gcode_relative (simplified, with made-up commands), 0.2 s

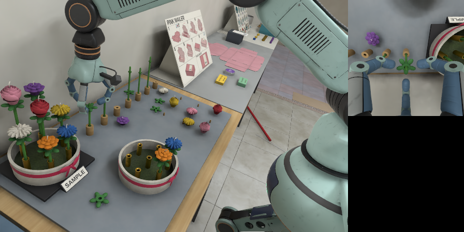R 594 181 108, 0 0 -100, 52 85 0, 50, tips 0 -33 133, 29 16 134, -28 16 133. Base. Camera 186 638 512, 26 -79 -55, -89 -42 18

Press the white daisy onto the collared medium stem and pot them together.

G91 G1 X-2.5 Y-12.0 Z24.6 A0.0 B0.0 C1.0 S52.6
M100 (index) 1.3 1.2 2.1
M100 (middle) -1.7 0.9 1.9
